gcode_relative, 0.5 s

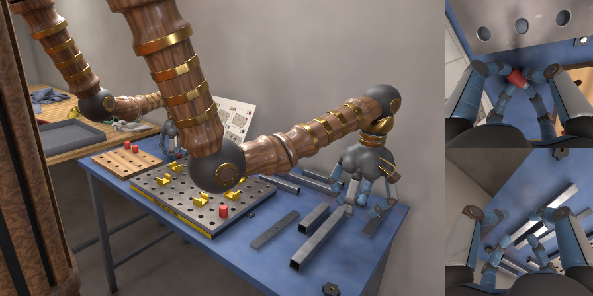R 574 -488 1005, 0 0 -100, 0 100 0, 59, tips 0 -40 179, 39 0 179, 0 40 179, -40 0 179. L 640 345 871, 0 0 -100, -82 -58 0, 23, tips 0 23 178, 33 0 178, 0 -20 178, -31 0 178. Base. Camera -163 -663 1454, 69 61 -39, 67 -74 1

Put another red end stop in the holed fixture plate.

T1 G91 G1 X0.0 Y0.0 Z0.0 A0.0 B0.0 C0.0 S59.6
T2 G91 G1 X0.5 Y1.6 Z-2.3 A0.3 B-0.3 C-5.1 S24.5
T2 M100 (thumb) 0.0 8.1 3.3
T2 M100 (index) 11.6 -0.4 4.4
T2 M100 (middle) 0.0 -10.5 4.7
T2 M100 (ring) -11.6 -0.4 4.4
